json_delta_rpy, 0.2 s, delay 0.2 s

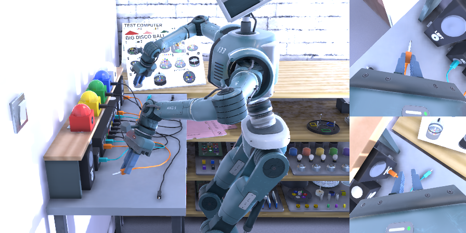R 481 -409 97, 37 -35 -86, -69 -72 0, 20. L 449 394 71, 44 26 -86, 52 -86 0, 14. Base. Camera 271 1647 780, 1 -92 -39, -100 -1 -1

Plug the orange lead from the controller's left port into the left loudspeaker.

{"right": {"position": {"x": -8.1, "y": -6.0, "z": 0.6}, "rotation": {"roll": -0.1, "pitch": 0.4, "yaw": -8.3}}, "left": {"position": {"x": 8.6, "y": -6.0, "z": -7.2}, "rotation": {"roll": 0.1, "pitch": 0.0, "yaw": -8.2}, "grip": 0.00}}
